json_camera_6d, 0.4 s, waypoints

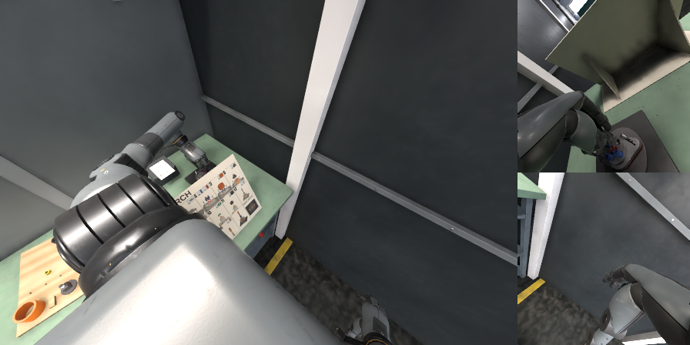R 308 453 546, 0 61 79, 64 -61 47, 96, tips 17 -13 122, 29 106 123, 6 107 125, -18 107 121. L -281 -23 833, 10 60 80, -88 -32 35, 0, tips 17 -39 123, 24 -55 125, 6 -55 125, -13 -41 61. Base. Head 40 52. Camera 1544, 0 -62 -78
{"right": {"position": [0.308, 0.453, 0.546], "rotation": [-0.766, -0.508, 0.393, 0.643, -0.605, 0.470], "gripper": 0.096, "thumb": [0.017, -0.013, 0.122], "index": [0.029, 0.106, 0.123], "middle": [0.006, 0.107, 0.125], "ring": [-0.018, 0.107, 0.121]}, "left": {"position": [-0.281, -0.023, 0.833], "rotation": [-0.463, 0.737, -0.493, -0.881, -0.320, 0.348], "gripper": 0.000, "thumb": [0.017, -0.039, 0.123], "index": [0.024, -0.055, 0.125], "middle": [0.006, -0.055, 0.125], "ring": [-0.013, -0.041, 0.061]}, "base": [0.000, 0.000, 0.000], "head": [0.698, 0.900]}

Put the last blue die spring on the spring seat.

{"right": {"position": [0.308, 0.453, 0.546], "rotation": [-0.766, -0.508, 0.393, 0.643, -0.605, 0.470], "gripper": 0.096, "thumb": [0.017, -0.013, 0.122], "index": [0.029, 0.106, 0.124], "middle": [0.006, 0.107, 0.125], "ring": [-0.018, 0.107, 0.121]}, "left": {"position": [-0.281, -0.021, 0.837], "rotation": [-0.464, 0.729, -0.503, -0.883, -0.334, 0.330], "gripper": 0.000, "thumb": [0.017, -0.043, 0.122], "index": [0.024, -0.053, 0.124], "middle": [0.006, -0.053, 0.123], "ring": [-0.013, -0.041, 0.061]}, "base": [0.000, 0.000, 0.001], "head": [0.697, 0.900]}
